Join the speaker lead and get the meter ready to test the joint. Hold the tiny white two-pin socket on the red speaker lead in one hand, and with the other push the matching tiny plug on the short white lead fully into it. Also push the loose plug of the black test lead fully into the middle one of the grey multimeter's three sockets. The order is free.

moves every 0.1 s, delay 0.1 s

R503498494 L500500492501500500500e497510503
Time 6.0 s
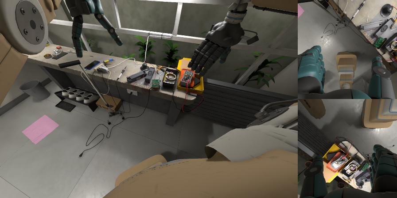C551 R578569370499600500409499458157t500404681i543593684m514593684r486593684l457593684e623508299 L437549376500600500591500542156t500597680i543407683m514407683r486407683l457407683e439505296

R503495494e503512504 L500497492e498505502
R502488494e504510505 L499490491e501491499
R502479494501500500500e505506505 L499480490e503478497
R503476493e504507507 L500477490e510460493
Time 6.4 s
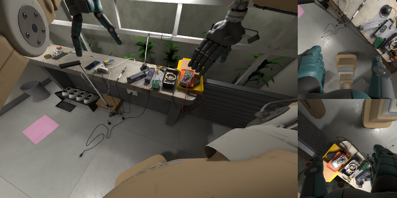C551 R580569367499600500409499458157t500404681i543593684m514593684r486593684l457593684e626510296 L439549374500600500591500542156t500597680i543407683m514407683r486407683l457407683e440507293

R503480494e504510509 L500479490501500500500e512457492
R503487495e503513509 L501484490e507474496
hold
hold
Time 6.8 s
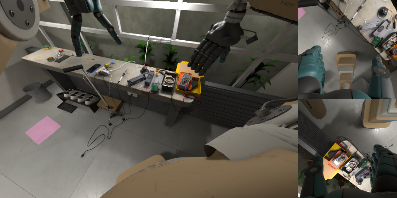C551 R581570371499600501409499458157t500404681i543593684m514593684r486593684l457593684e627517302 L440549377500600501591500542156t500597680i543407683m514407683r486407683l457407683e444500294

R500499496
hold
hold
R497497495501499502500t500504500i500496500m500496500r500496500l500496500
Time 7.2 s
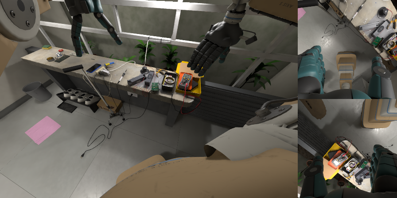C551 R580571371499600500409499458157t500404681i543593684m514593684r486593684l457593684e627518302 L440549377500600501591500542156t500597680i543407683m514407683r486407683l457407683e444500294

R492498496501497504500t500510500i500490500m500490500r500490500l500490500 L499500492
R494498496501498503500t500511500i500489500m500489500r500489500l500489500
Rt500510499i500489499m500489499r500489499l500489499
Rt500509499i500489500m500489500r500489500l500489500
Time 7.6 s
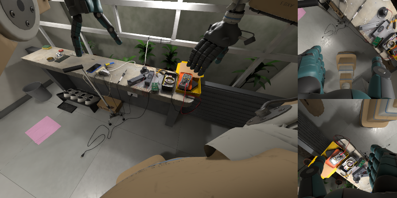C551 R578570371496600501410497456143t500413681i543583684m514583684r486583684l457583684e627517302 L440549377500600501591500542156t500597680i543407683m514407683r486407683l457407683e444500294

Rt500510499i500489500m500489500r500489500l500489500
Rt500510499i500488500m500488500r500488500l500488500
Rt500511500i500489500m500489500r500489500l500489500
Rt500511500i500489500m500489500r500489500l500489500
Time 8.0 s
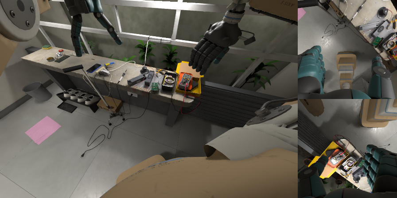C551 R578570371496600501410497456118t500425681i543569684m514569684r486569684l457569684e627517302 L440549377500600501591500542156t500597680i543407683m514407683r486407683l457407683e444500294

R501499496t500511500i500489500m500489500r500489500l500489500
R499501496501499501500t500511500i500489500m500489500r500489500l500489500
R497503497501498502500t500511500i500489500m500489500r500489500l500489500
R495504498502497503500t500511500i500488500m500488500r500488500l500488500 L500500492
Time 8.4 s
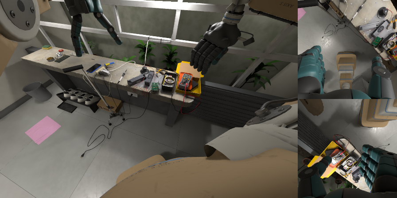C551 R577571371495600502411496455097t500434681i543557684m514557684r486557684l457557684e627517302 L440549377500600501591500542156t500597680i543407683m514407683r486407683l457407683e444500294

R493507499503496504500t500511500i500488500m500488500r500488500l500488500
R491509499503496505500t500511500i500489500m500489500r500489500l500489500
R488510499503495506500t500512500i500495500m500495500r500495500l500495500
R485512500504494507500t500512500i500496500m500496500r500496500l500496500
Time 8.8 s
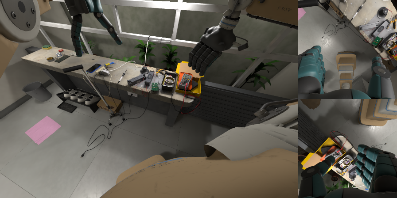C551 R573575373488599505414492450069t500447681i543542684m514542684r486542684l457542684e628516301 L440549377500600501591500542156t500597680i543407683m514407683r486407683l457407683e444501294

R484513501505494507500t500502499
R482514501505494508500t500507499i500494499m500494499r500494499l500494499
R480514501506493510500t500504500i500499500m500499500r500499500l500499500
R477514500507493511500t500506499i500498499m500498499r500498499l500498499
